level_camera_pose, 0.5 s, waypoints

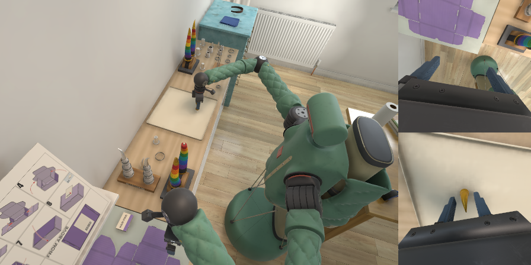R 97 1056 1108, 0 100 0, 5 0 -100, 43. L 7 753 213, 0 100 0, 23 0 97, 110. Base. Camera 1102, 8 77 63, 100 -10 0
R524764527500600500505500400043 L502688303500600500523500597110 B500500500

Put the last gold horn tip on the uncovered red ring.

R524770527500600500505500400003
